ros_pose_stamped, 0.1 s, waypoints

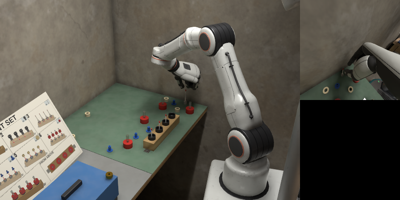R 376 -593 126, 11 -41 -91, -93 -37 6, 6, tips 21 46 177, 22 86 178, 9 61 105, -14 57 94, -30 55 85. Base. Camera 115 1012 959, 24 -84 -49, -96 -27 -1
pose: {position: {x: 0.3762, y: -0.5928, z: 0.1261}, orientation: {x: 0.813, y: -0.541, z: 0.162, w: 0.143}}
gripper: {position: 0.0062}
thumb: {thumb_x: 0.0214, thumb_y: 0.0463, thumb_z: 0.1767}
index: {index_x: 0.0223, index_y: 0.0862, index_z: 0.1785}
middle: {middle_x: 0.0091, middle_y: 0.0614, middle_z: 0.1050}
ring: {ring_x: -0.0139, ring_y: 0.0569, ring_z: 0.0939}
little: {little_x: -0.0300, little_y: 0.0551, little_z: 0.0848}
base: {forward: 0.0000, left: 0.0000, turn_left: 0.000}

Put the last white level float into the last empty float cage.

pose: {position: {x: 0.3742, y: -0.5952, z: 0.1206}, orientation: {x: 0.805, y: -0.553, z: 0.161, w: 0.146}}
gripper: {position: 0.0059}
thumb: {thumb_x: 0.0216, thumb_y: 0.0454, thumb_z: 0.1769}
index: {index_x: 0.0221, index_y: 0.0863, index_z: 0.1780}
middle: {middle_x: 0.0091, middle_y: 0.0614, middle_z: 0.1052}
ring: {ring_x: -0.0139, ring_y: 0.0570, ring_z: 0.0925}
little: {little_x: -0.0297, little_y: 0.0550, little_z: 0.0848}
base: {forward: 0.0006, left: -0.0001, turn_left: 0.000}
